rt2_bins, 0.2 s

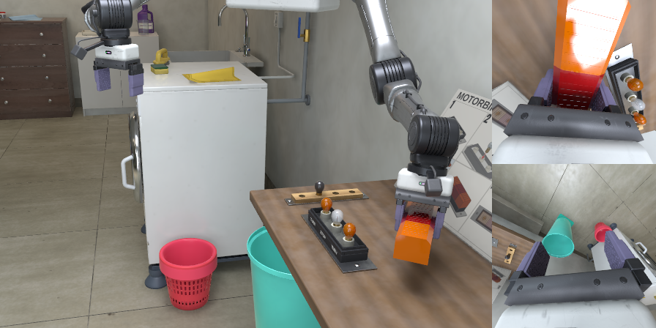R 536 -162 272, 0 0 -100, 0 -100 0, 94. L 522 561 93, 22 3 -98, 11 -99 0, 57. Base. Camera 1413 699 532, -81 -47 -35, -51 86 2

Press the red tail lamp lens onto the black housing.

0 128 128 128 128 128 128 0 123 99 135 129 128 153 126 128 128 128
